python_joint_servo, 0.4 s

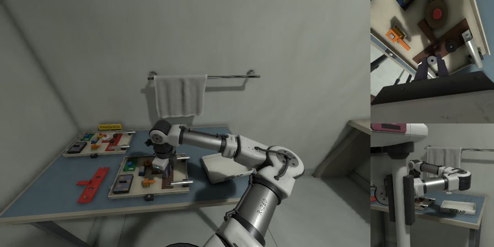R joints 57 94 -79 131 100 -96 8, 593 54 38, 0 -1 -100, 92 -39 0, 22. Torso joints 481. Base. Camera 258 -5 520, 83 -5 -56, -6 -100 0
arm.servo_j([0.987, 1.644, -1.386, 2.281, 1.744, -1.673, 0.138])
arm.gripper.move(0.022)
torso.move(0.481)
base.move(0.000, 0.000, 0.000)

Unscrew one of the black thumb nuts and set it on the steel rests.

arm.servo_j([0.978, 1.596, -1.364, 2.280, 1.725, -1.720, -0.845])
arm.gripper.move(0.012)
